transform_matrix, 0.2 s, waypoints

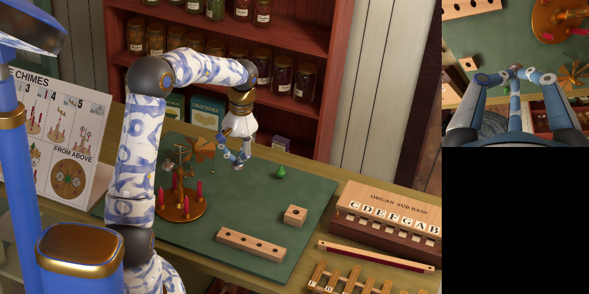R 506 -148 171, 1 0 -100, 78 62 0, 7, tips 0 -11 146, 11 6 146, -10 5 145. Base. Camera -922 -375 1246, 80 15 -59, 21 -98 4
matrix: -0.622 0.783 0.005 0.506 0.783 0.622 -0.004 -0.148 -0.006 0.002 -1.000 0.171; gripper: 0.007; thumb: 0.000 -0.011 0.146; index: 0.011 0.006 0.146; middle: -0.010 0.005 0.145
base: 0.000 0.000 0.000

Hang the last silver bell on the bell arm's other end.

matrix: -0.737 0.676 0.000 0.488 0.676 0.737 0.008 -0.112 0.005 0.006 -1.000 0.187; gripper: 0.000; thumb: 0.000 -0.003 0.141; index: -0.002 -0.001 0.138; middle: 0.002 -0.001 0.138
